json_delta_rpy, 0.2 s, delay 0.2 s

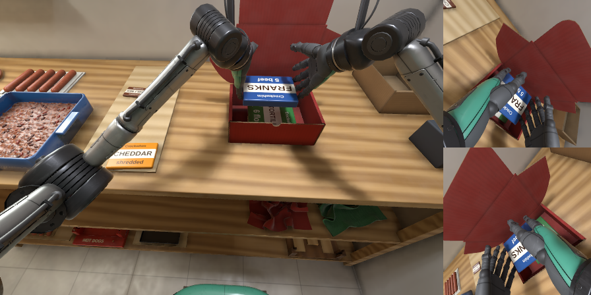R 591 -104 1049, 30 88 -36, 64 -47 -61, 49, tips 69 88 87, 34 146 93, 6 158 96, -23 149 92, -49 124 81. L 589 -98 1049, 30 -89 -36, -63 -46 62, 48, tips 69 -88 87, 34 -146 93, 6 -157 98, -23 -147 94, -49 -124 82. Base. Head 3 43. Camera 138 3 1288, 64 3 -77, 5 -100 -1

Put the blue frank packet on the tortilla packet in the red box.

{"right": {"position": {"x": 0.1, "y": -0.6, "z": -29.6}, "rotation": {"roll": -0.2, "pitch": 0.3, "yaw": 0.2}, "grip": 0.36, "middle": {"middle_x": -0.6, "middle_y": -1.0, "middle_z": 0.3}}, "left": {"position": {"x": -0.1, "y": -0.8, "z": -29.2}, "grip": 0.35, "middle": {"middle_x": -0.3, "middle_y": -1.8, "middle_z": -0.1}, "ring": {"ring_x": 0.6, "ring_y": -0.9, "ring_z": -2.1}}}
